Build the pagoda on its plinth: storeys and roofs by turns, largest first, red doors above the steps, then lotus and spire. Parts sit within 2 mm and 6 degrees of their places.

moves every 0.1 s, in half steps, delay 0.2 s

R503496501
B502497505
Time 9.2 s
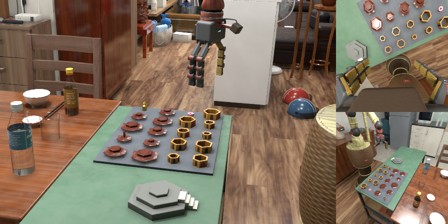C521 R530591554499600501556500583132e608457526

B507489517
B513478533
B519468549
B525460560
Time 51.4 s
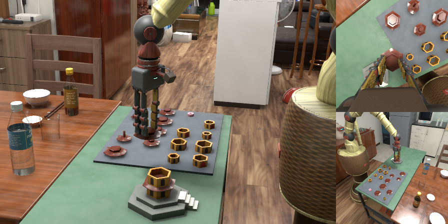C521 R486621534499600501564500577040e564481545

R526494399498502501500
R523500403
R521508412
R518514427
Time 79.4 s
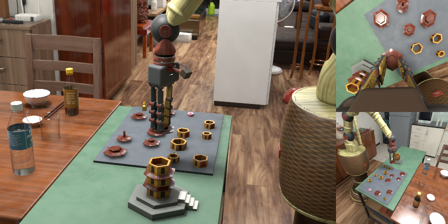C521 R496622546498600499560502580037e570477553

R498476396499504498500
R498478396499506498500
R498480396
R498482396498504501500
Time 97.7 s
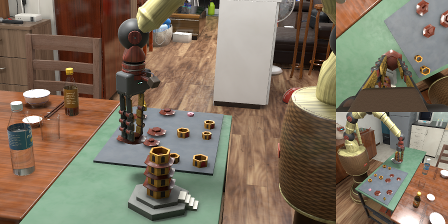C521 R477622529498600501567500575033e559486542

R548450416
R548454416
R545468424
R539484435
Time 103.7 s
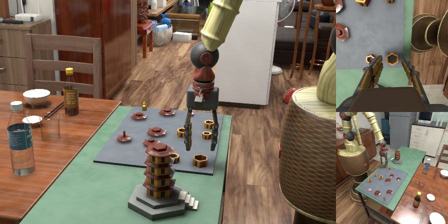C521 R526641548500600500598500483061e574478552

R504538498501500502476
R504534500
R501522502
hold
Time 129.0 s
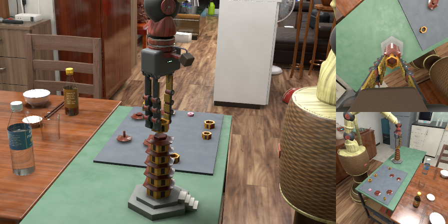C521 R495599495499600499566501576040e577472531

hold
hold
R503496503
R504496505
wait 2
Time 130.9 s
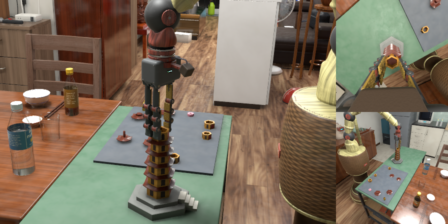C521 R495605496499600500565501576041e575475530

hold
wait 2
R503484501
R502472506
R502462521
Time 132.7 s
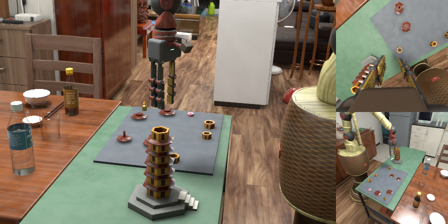C521 R497603543499600499566501575042e580469551

R506528604503502501500
R506528604
R506528604
R506528604502502499500
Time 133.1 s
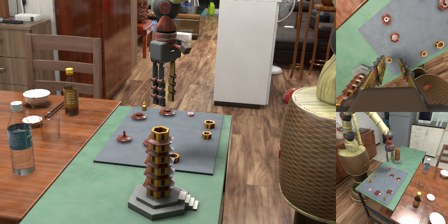C521 R498610568499600499567501574042e578471560

R506528604
R506530604
R504528605
R506528604501502502500
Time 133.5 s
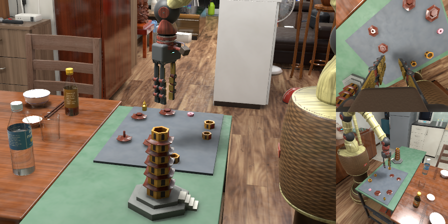C521 R499616590500600499568501573042e574475570

R506528604
R506530604
R505530602
R505530602502502499500
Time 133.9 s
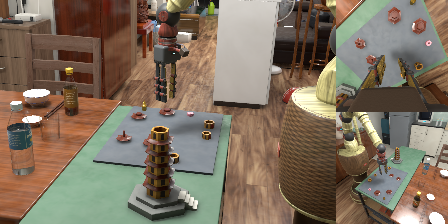C521 R500622610500600499569501573042e571480582

R505530602
R505532601
R504536599
R503538588
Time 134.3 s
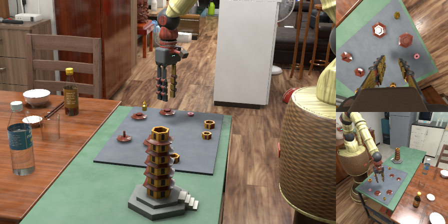C521 R501630634500600498569501572042e568488595

R503536573
R503528547
R501520523
R501510506
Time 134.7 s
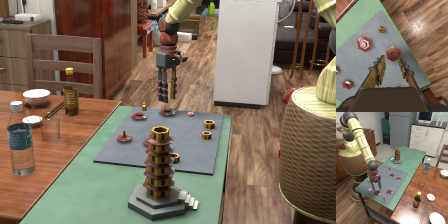C521 R501638652501600498569501572042e565498606

hold
hold
hold
hold
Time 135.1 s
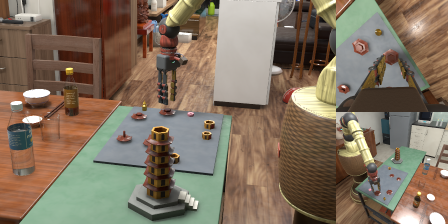C521 R501641654500600499569500572042e564501609

R500496496
R499496494
hold
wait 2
R500506496
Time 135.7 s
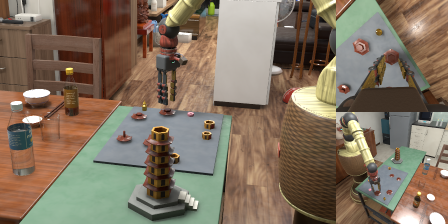C521 R501641654500600500569500572042e564501608

R499518494501502502500
R499530494
R500532496503500501500
R501526497
R501516497
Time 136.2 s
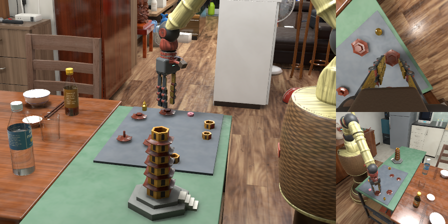C521 R501645653500600500570501571042e563503609

R503506497
hold
hold
R502496499500500500476
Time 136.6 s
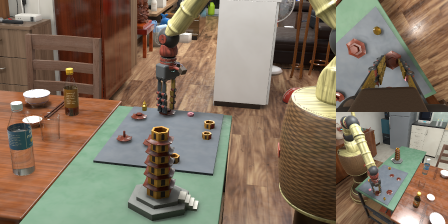C521 R501650653500600501570500572042e562506609

hold
hold
hold
hold
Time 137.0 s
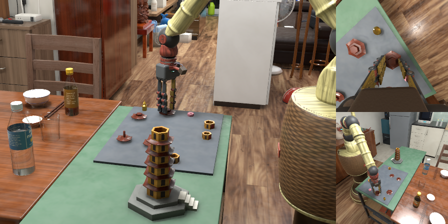C521 R501650653500600500570500572042e562506609

hold
hold
hold
hold
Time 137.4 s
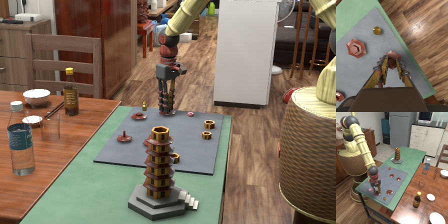C521 R501650653500600500570500572026e562506609

R501496497500500500492
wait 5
R501486497
R501476493
R500464476
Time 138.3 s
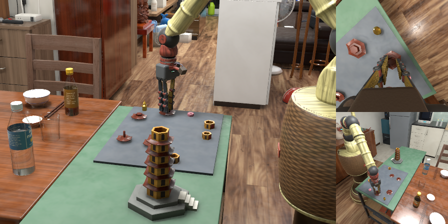C521 R501650653500600500570500572025e562506609

R501460452
R499454428
R499454409
R498454400
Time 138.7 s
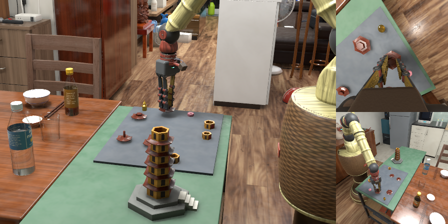C521 R500644648499600501570500572025e563500605

R497458399498498501500
R497460399
R497462399
R497460399
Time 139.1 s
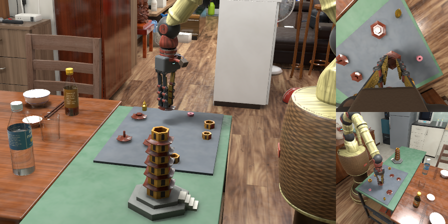C521 R500635628499600501569500572025e566490593

R497460397499498498500
R497462397
R498462396
R497462399
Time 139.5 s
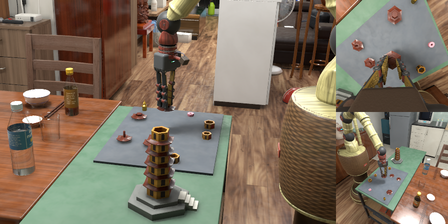C521 R499628610499600501569500573025e569482581

R498462400497498499500
R498462400
R495460399
R497462399
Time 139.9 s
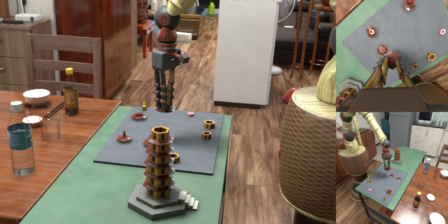C521 R498620585499600501568499573025e572477569

R498462400498498501500
R498462400
R496460401
R496462401
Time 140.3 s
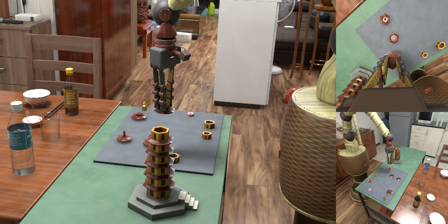C521 R498613563499600501567500574025e576472559

R495462399
R495460399497498499500
R497460399
R498464400498498501500
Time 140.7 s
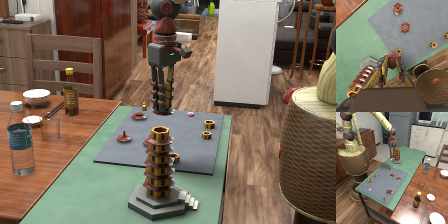C521 R497605541499600501567500574025e579470550

R497464399
R497466399
R498468400
R497474408
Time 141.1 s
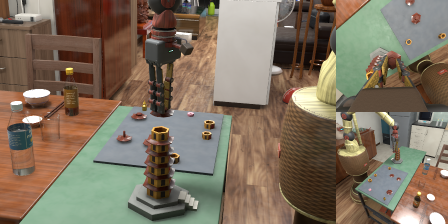C521 R496598520499600501566500575025e581469541

R498482420
R500496445
R500504470
R502504490
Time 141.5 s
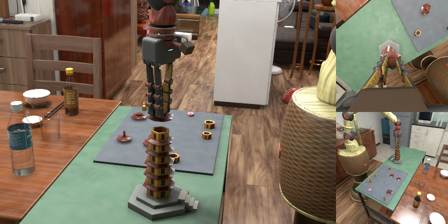C521 R495593500499600501566500575025e580470533

hold
hold
hold
hold
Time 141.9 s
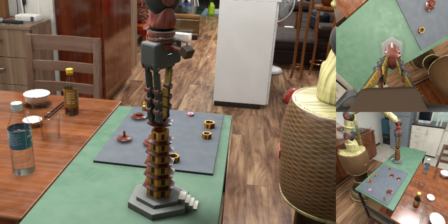C521 R495594495499600500566500575025e579471532

hold
hold
R502496506
hold
hold
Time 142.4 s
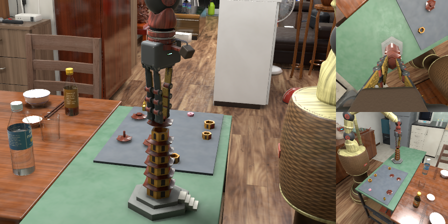C521 R495594495499600500566501575025e579471531

hold
R503508501
R503518501
R503520501
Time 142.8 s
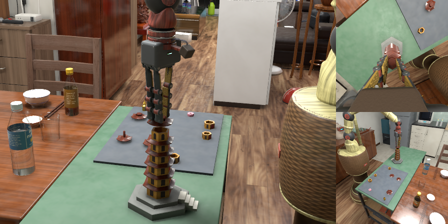C521 R495594496499600500566501575025e579471532

R503512501
R503506503
R503502503
R503500501
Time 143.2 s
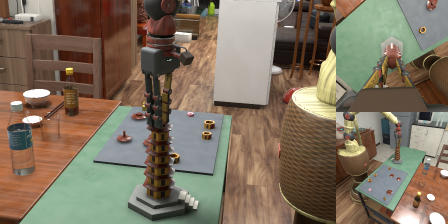C521 R495598496499600500566501575025e578472531

R503500501500498500510
R503500501
hold
hold
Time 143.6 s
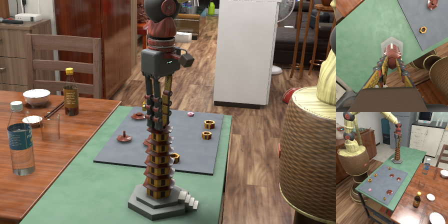C521 R495599496499600500566501575025e577473531

hold
hold
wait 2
R503484503
R505474507
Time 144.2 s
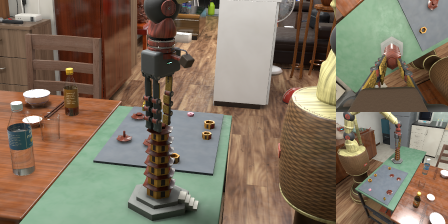C521 R495600496499600500565500576035e577473531

R510468522498502501500
R519470544500504500518
R529484570500506500500
R535500590500512500500
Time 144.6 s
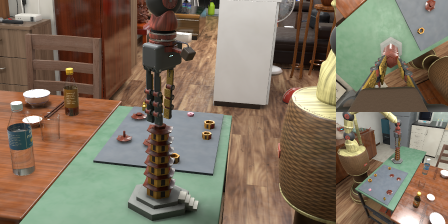C521 R496595498499600500566501575035e579471532

R536514598500516500500
R536520598502518499500
R538528597501520497500
R538530597502522499500
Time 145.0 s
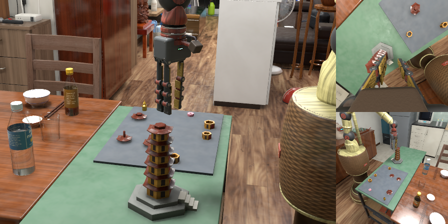C521 R503596517499600499573502569041e586466541

R538530597502522499500
R538532597502520499500
R536532598500520500500
R536534598502520499500
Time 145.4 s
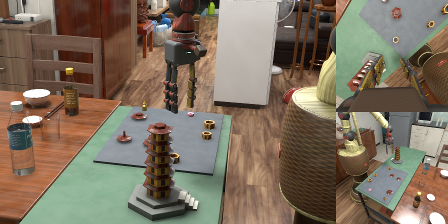C521 R510603538499600499582501557053e589465548

R538532597502520499500
R537534595502520499500
R537534595503522501500
R537534595503522501500
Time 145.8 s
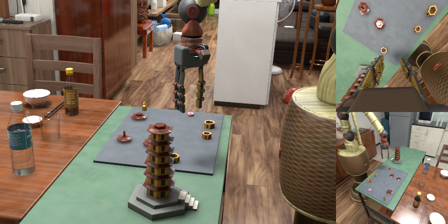C521 R518611558500600499590501544053e590465556

R537534595502520499500
R535532596502520499500
R536534598502520499500
R538536597502520499500
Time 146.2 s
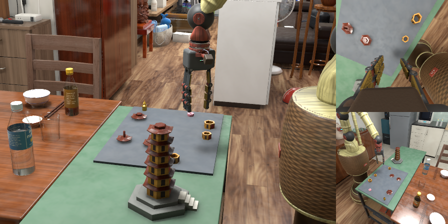C521 R525619578500600499596501529053e589467564

R537536595502520499500
R534536594504520500500
R534538594504520500500
R534540592502518499500
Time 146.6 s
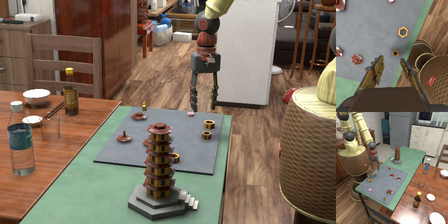C521 R531626596500600498599500516053e588471575

R531542582502512499500
R526540569503508501500
R517532545
R509522525
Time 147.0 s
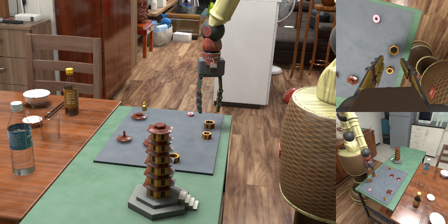C521 R539636617500600499600500503053e585477587

R503510507
R502502499
hold
hold
